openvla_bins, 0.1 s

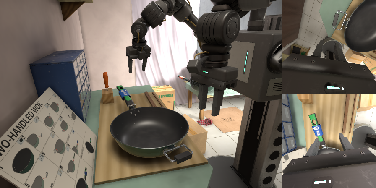R -20 -126 893, -8 80 60, 90 -19 38, 64. L 189 39 484, 5 93 37, -43 -31 84, 36. Base. Camera 475, -5 -93 -36

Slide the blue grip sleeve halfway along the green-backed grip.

done
